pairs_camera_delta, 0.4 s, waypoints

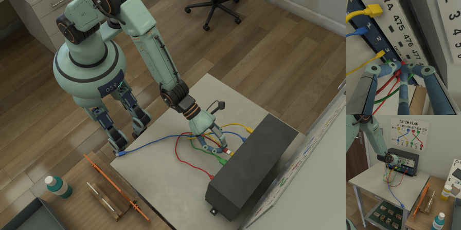R 172 109 929, 66 74 13, -41 50 -76, 4, tips 0 -14 145, 2 1 139, -12 8 146. Base. Camera 1016, -5 -51 -86

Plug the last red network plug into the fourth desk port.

position x=+2 y=+2 z=-1 rotation rx=-0.1 ry=+0.0 rz=+0.0 grip=-4 thumb thumb_x=+0 thumb_y=+15 thumb_z=-7 index index_x=-6 index_y=-4 index_z=-4 middle middle_x=+20 middle_y=-13 middle_z=-13
